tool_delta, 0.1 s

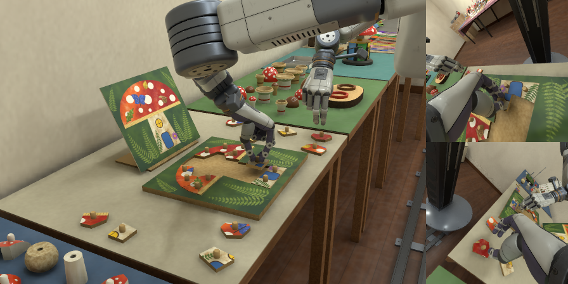R 299 412 1170, -1 100 0, -37 0 -93, 34, tips 15 22 125, 24 71 125, 6 71 126, -10 40 66, -21 39 59. L 98 432 958, 0 100 0, -97 0 -23, 5, tips 15 -34 124, 24 -53 125, 6 -55 125, -10 -41 61, -21 -40 55. Base. Camera 483, -1 38 92, 100 2 0

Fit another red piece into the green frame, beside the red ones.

R504490506501501496501t500500500i500501500m500501500l500500500 L501500503500500500495t501496499i499501500m500502499r500500500l500500500 B500500500
